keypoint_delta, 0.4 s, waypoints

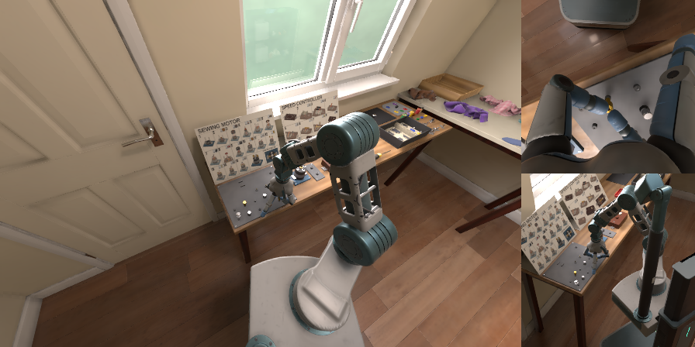R 92 732 450, 0 100 -1, -75 1 66, 6, tips 0 -12 127, 123 0 139, 0 12 127, -122 0 140. Base. Head -1 50. Camera 1496, 0 77 64, 100 0 0

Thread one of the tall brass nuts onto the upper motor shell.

R501479499495500505504500497t500504497i492500507m500495496r509500508 B500500500
